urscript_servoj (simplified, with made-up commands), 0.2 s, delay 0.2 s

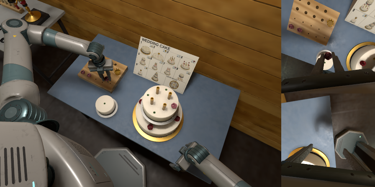R joints 88 53 -124 128 -114 55 -8, 425 -239 152, 0 14 -99, -100 1 0, 128. L joints 92 69 -112 125 79 -73 103, 457 381 234, 0 0 -100, 72 -69 0, 30. Torso joints 785. Base. Camera 231 -172 1116, 30 33 -90, 69 -72 -3
right: servoj([1.5309, 0.9222, -2.1650, 2.2385, -1.9932, 0.9661, -0.1457])
right: rq_move(0)
left: servoj([1.6127, 1.2119, -1.9537, 2.1759, 1.3762, -1.2802, 1.7996])
left: rq_move(195)
set_torso([0.785])
set_base([0.000, 0.000, 0.0000])

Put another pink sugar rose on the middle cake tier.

right: servoj([1.5293, 0.9226, -2.1654, 2.2384, -1.9960, 0.9648, -0.1450])
left: servoj([1.6810, 0.9730, -1.8979, 2.2583, 1.4648, -1.3479, 1.9450])
left: rq_move(203)
